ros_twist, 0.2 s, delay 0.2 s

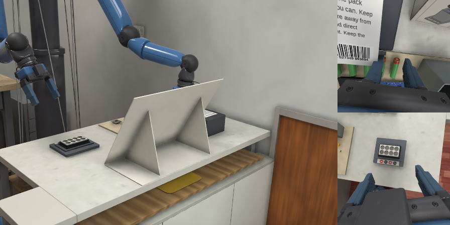R 511 -35 175, 39 38 -84, 69 -73 -1, 94. L 482 499 60, -2 -14 -99, 44 -89 12, 43. Base. Camera 1901 -62 562, -90 32 -31, 33 94 4

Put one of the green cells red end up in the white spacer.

right_twist: {linear: {x: 0.000, y: 0.000, z: 0.000}, angular: {x: 0.00, y: 0.00, z: 0.00}}
right_gripper: {position: 0.094}
left_twist: {linear: {x: 0.000, y: 0.000, z: 0.000}, angular: {x: 0.00, y: 0.00, z: 0.00}}
left_gripper: {position: 0.030}
cmd_vel: {linear: {x: 0.000, y: 0.000}, angular: {z: 0.00}}
